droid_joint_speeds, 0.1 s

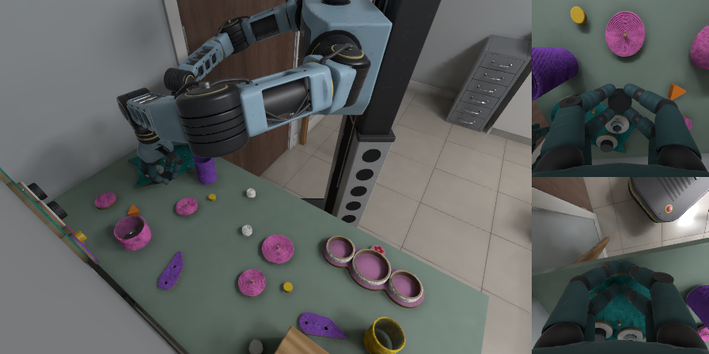R joints 70 12 -86 81 -110 87 115, 465 9 33, 0 0 -100, -69 72 0, 0, tips 19 -6 130, 19 7 131, -19 6 130, -19 -7 130. L joints 97 43 -113 93 -86 72 97, 501 210 73, -1 0 -100, 66 75 -1, 10, tips 19 12 130, 19 -14 130, -19 -14 130, -19 13 130. Torso joints 667. Base. Camera 208 746 618, 1 -70 -72, -100 -1 -1

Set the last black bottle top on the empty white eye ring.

[0.00, 0.00, 0.00, 0.01, 0.00, 0.00, 0.01, 1.00, 0.000, 0.000, 0.000, 0.000, 0.000, 0.000, 0.000, 0.000, 0.000, 0.000, 0.000, 0.000, -0.22, -0.73, 0.13, -0.98, 0.19, 0.05, 1.30, 1.00, 0.000, 0.000, 0.000, 0.000, 0.000, 0.000, 0.000, 0.000, 0.000, 0.000, 0.000, 0.000, 0.000, 0.000, 0.000, 0.00]
